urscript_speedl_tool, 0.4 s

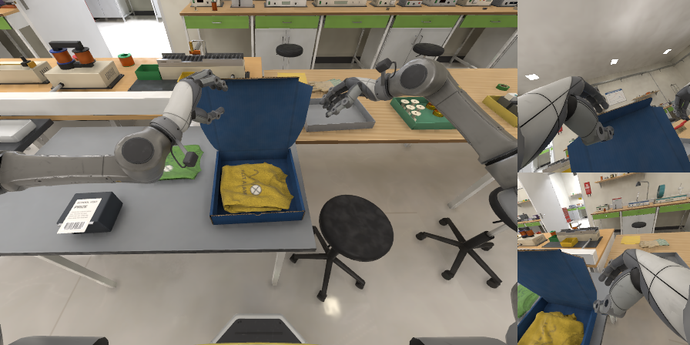R 216 348 574, -68 73 0, 0 0 100, 39, tips 14 23 134, 25 78 135, 7 78 135, -11 80 132. L -96 264 470, 52 43 74, -7 88 -46, 38, tips 14 -25 133, 25 -78 135, 6 -79 135, -11 -80 131. Base. Head 0 49. Camera 624, 0 75 66, 100 0 0

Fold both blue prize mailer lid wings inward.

speedl(in_tool([0.009, 0.003, -0.010, -0.03, 0.15, 0.02]), a=5) # right
rq_move(157) # right
set_thumb([0.000, 0.000, 0.000]) # right
set_index([0.000, 0.000, 0.000]) # right
set_middle([0.000, 0.000, 0.000]) # right
set_ring([0.000, 0.000, 0.000]) # right
speedl(in_tool([-0.080, 0.010, -0.033, -0.21, 0.07, -0.51]), a=5) # left
rq_move(160) # left
set_thumb([0.000, -0.001, -0.001]) # left
set_index([0.000, 0.001, -0.001]) # left
set_middle([0.000, 0.000, 0.002]) # left
set_ring([0.000, 0.000, 0.000]) # left
set_base([0.000, 0.000, 0.000])
set_head([0.00, 0.00])
